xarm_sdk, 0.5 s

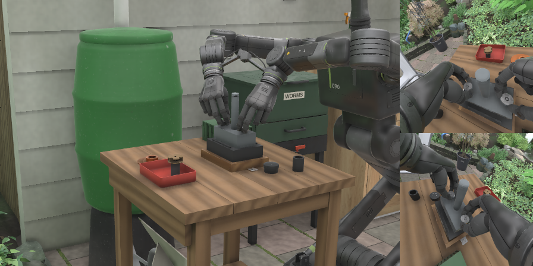R 532 -52 118, -23 25 -94, 75 66 -1, 17, tips 15 32 124, 24 63 125, 6 65 125, -10 40 63, -21 39 57. L 531 46 118, 22 -26 -94, -75 -66 0, 17, tips 17 -31 124, 24 -62 125, 6 -64 125, -10 -40 62, -21 -39 56. Base. Camera 1424 1340 519, -48 -84 -26, -87 50 1
right.set_servo_cartesian([532.3, -52.0, 117.7, -179.6, -19.8, 131.1])
right.set_gripper_position(153)
right.move_thumb(15.5, 31.7, 123.7)
right.move_index(24.0, 62.8, 124.9)
right.move_middle(6.4, 65.2, 124.9)
right.move_ring(-9.5, 40.2, 62.9)
right.move_little(-20.9, 39.2, 56.7)
left.set_servo_cartesian([531.4, 46.2, 118.3, 179.8, -19.7, -48.8])
left.set_gripper_position(150)
left.move_thumb(16.6, -30.7, 123.8)
left.move_index(23.8, -61.8, 125.2)
left.move_middle(5.7, -63.5, 124.8)
left.move_ring(-9.7, -40.5, 62.3)
left.move_little(-20.7, -39.0, 56.5)
base.move(0.0, 0.0, 0.0)

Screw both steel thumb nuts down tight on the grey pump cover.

right.set_servo_cartesian([532.0, -51.1, 117.6, -179.8, -19.6, 88.9])
right.set_gripper_position(23)
right.move_thumb(16.6, 44.7, 120.0)
right.move_index(22.8, 54.9, 122.7)
right.move_middle(5.8, 56.6, 121.9)
right.move_ring(-9.5, 40.7, 57.5)
right.move_little(-20.7, 39.5, 53.7)
left.set_servo_cartesian([531.8, 47.2, 118.3, 179.8, -19.8, -91.1])
left.set_gripper_position(18)
left.move_thumb(15.6, -45.6, 118.9)
left.move_index(22.6, -53.9, 122.9)
left.move_middle(5.5, -56.2, 122.2)
left.move_ring(-9.7, -40.9, 57.9)
left.move_little(-20.4, -39.0, 52.5)
base.move(-0.1, -0.1, 0.0)
